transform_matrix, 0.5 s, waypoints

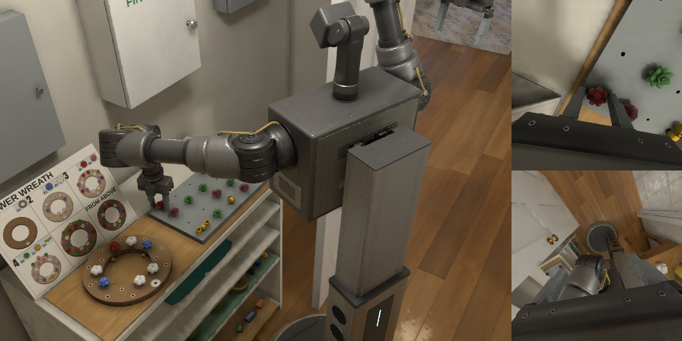R 30 -372 1486, 2 11 -99, -100 -7 -3, 110. L 530 364 887, 0 0 -100, -77 -64 0, 43. Base. Camera -736 764 2031, 67 -42 -62, -55 -83 -3
right matrix: 0.070 -0.997 0.018 0.030 -0.992 -0.068 0.106 -0.372 -0.105 -0.025 -0.994 1.486; gripper: 0.110
left matrix: 0.639 -0.769 -0.001 0.530 -0.769 -0.639 -0.001 0.364 0.001 0.001 -1.000 0.887; gripper: 0.043
base: 0.000 0.000 0.000

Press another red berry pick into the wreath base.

right matrix: 0.070 -0.997 0.018 0.030 -0.992 -0.068 0.107 -0.372 -0.105 -0.026 -0.994 1.486
left matrix: 0.639 -0.769 0.000 0.530 -0.769 -0.639 -0.001 0.363 0.001 0.001 -1.000 0.887; gripper: 0.003
